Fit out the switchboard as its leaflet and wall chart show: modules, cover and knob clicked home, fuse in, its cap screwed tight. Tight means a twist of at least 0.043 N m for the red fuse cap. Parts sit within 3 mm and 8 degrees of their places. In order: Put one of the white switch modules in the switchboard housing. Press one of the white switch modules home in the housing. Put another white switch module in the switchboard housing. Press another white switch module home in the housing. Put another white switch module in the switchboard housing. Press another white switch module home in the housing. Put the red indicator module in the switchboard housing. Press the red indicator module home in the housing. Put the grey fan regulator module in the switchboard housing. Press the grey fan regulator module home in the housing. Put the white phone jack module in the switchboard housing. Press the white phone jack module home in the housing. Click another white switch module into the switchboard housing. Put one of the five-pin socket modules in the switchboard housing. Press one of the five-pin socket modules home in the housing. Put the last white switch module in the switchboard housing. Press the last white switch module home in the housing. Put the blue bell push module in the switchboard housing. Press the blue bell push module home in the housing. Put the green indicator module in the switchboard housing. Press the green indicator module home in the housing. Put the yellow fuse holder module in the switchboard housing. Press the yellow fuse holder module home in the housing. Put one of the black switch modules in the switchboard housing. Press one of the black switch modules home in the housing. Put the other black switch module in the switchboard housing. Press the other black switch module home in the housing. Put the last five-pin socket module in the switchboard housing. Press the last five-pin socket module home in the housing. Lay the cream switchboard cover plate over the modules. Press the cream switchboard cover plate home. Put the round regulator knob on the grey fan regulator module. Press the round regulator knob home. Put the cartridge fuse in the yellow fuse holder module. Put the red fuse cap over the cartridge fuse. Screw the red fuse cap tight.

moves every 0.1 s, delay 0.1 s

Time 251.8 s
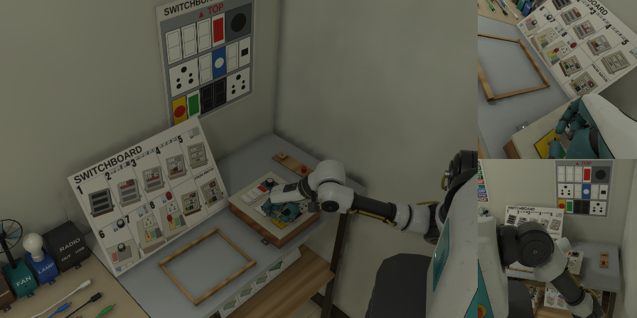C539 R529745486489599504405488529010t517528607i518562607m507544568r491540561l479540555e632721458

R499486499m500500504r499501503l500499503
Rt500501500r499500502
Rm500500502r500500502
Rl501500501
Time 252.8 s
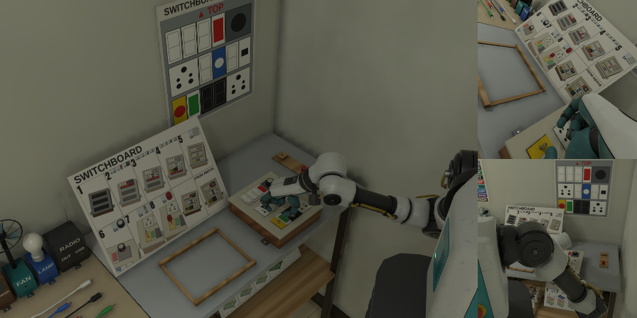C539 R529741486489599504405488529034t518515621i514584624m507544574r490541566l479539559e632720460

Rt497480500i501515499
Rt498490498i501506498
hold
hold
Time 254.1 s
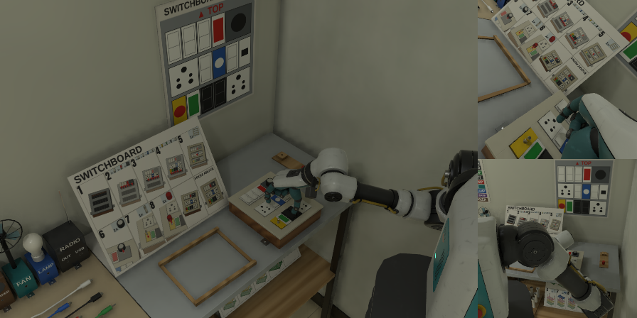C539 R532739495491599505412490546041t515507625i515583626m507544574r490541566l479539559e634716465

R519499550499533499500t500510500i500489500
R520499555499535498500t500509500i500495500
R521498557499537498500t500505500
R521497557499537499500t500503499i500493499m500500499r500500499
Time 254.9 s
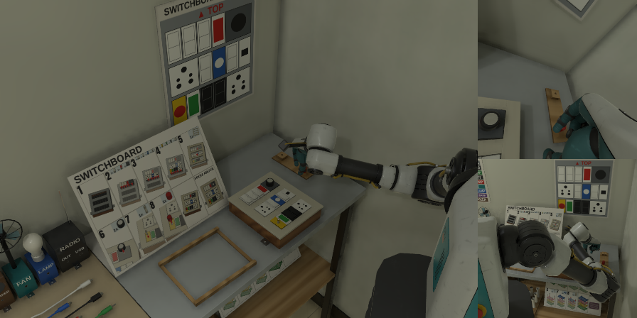C539 R549739538499600504486496599014t515526624i515566625m506543574r490540566l479539559e626707478

R515503539499525500500
R512513530499520500500
R508523521500515499500
R504527511500508500500
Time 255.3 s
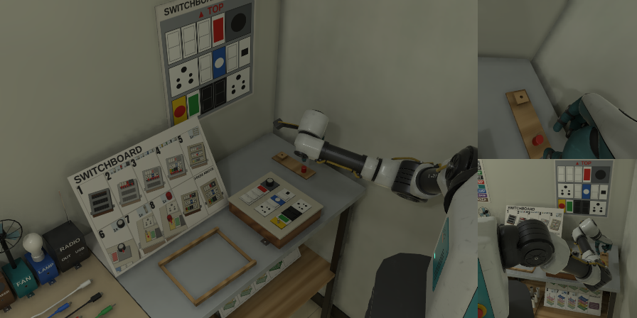C539 R556743556500600502524498597014t515526624i515567625m507544574r490540566l479539559e612706479

R501523503500503500500
R500513498
hold
hold
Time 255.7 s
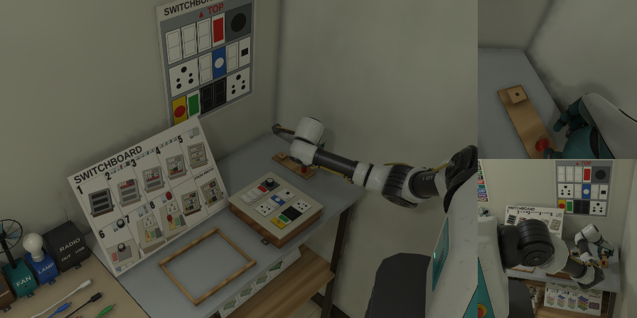C539 R557750558500600502529498596014t515526624i515567625m507544574r490540566l479539559e610708477

R500499499
R500499499
hold
R500500498
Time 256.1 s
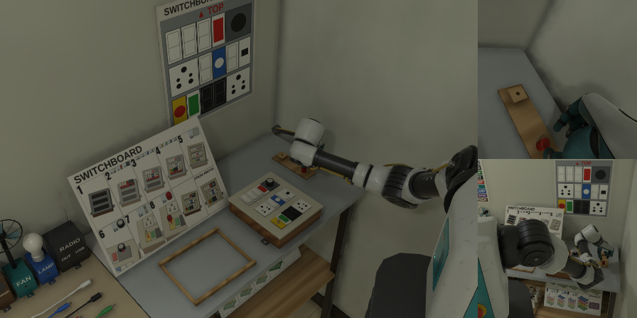C539 R557751558500600502529498596014t515526624i515567625m507544574r490540566l479539559e609708477

R500503498
R500507499
R500510499
R500511499
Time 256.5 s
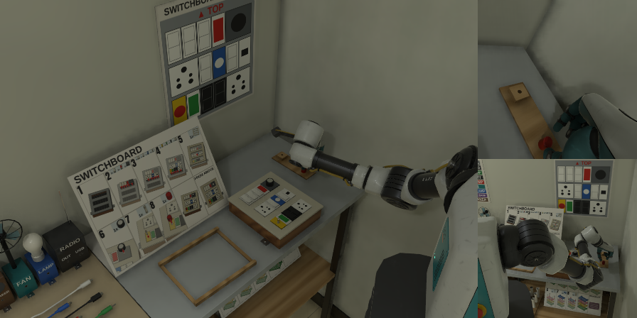C539 R556753557500600502529498596014t515526624i515567625m507544574r490540566l479539559e609709477

R500509499
R500505499t499510500i500490500
R501502499t500504499i500497499m500500499r500500499
R501501499t500503500i500497500m499500500r500500499
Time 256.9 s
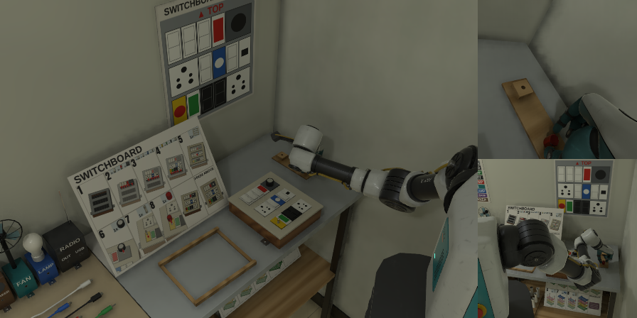C539 R556757557500600502529498596008t515530624i515563626m507544574r490540566l479539559e608710475

Rt500501500i500498500
Rt501507499i501492499m500500499r500500499l500501499
Rt501512496i502487496m500500497r500500497l500500498
Rt501514495i502487495l501500497
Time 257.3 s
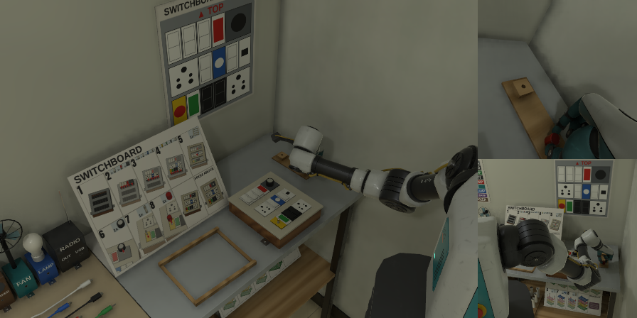C539 R557758558500600502529498596004t515533624i516560625m506544573r490540564l479539558e608710475

Ri502487496m500500497r500500497l501500497
Rt501513496m500500497r500500497
Rm500500497r500500497l500500498
Rm500500497r500500497l500500498
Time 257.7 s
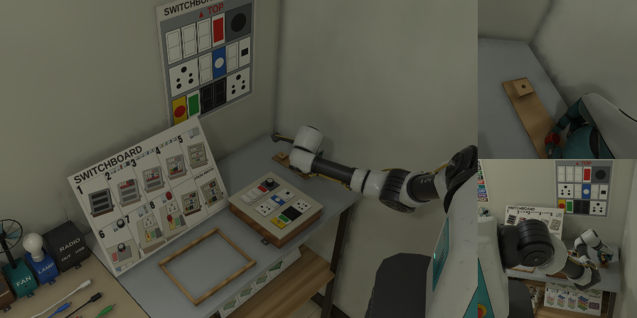C539 R556758558500600502529498596004t515533623i516560625m506544570r490540561l479539555e608710475

R501497498
Ri502487495m500500497r500501497l500501498
hold
Rm500500497
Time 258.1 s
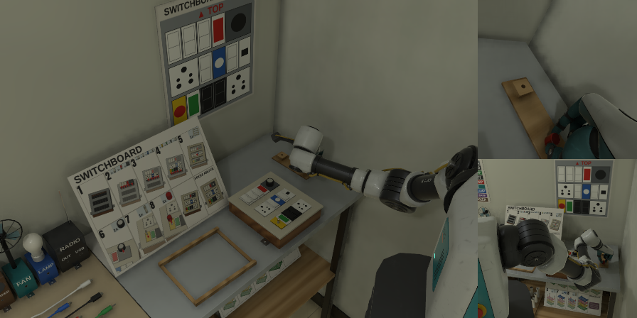C539 R557757557500600502529498596004t515533624i516559625m506544566r490541558l479540552e608710475

Rm500500497r499501499l500501499
hold
R501496499
R501487499m500501499r500501499l500501499
